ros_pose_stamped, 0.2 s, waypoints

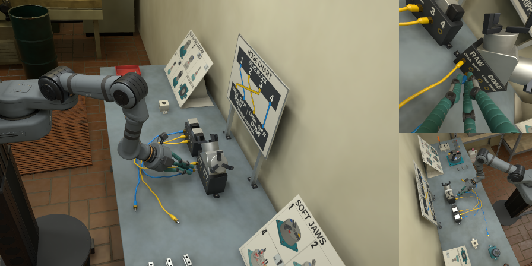R 656 -196 59, 80 7 -60, 59 6 80, 15. Base. Camera 325 -1077 1025, 29 72 -63, 95 -29 11
pose: {position: {x: 0.6562, y: -0.1963, z: 0.0585}, orientation: {x: 0.602, y: 0.659, z: 0.330, w: 0.306}}
gripper: {position: 0.0153}
base: {forward: 0.0000, left: 0.0000, turn_left: 0.000}

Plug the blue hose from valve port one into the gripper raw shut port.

pose: {position: {x: 0.6572, y: -0.1959, z: 0.0584}, orientation: {x: 0.603, y: 0.659, z: 0.330, w: 0.306}}
gripper: {position: 0.0000}
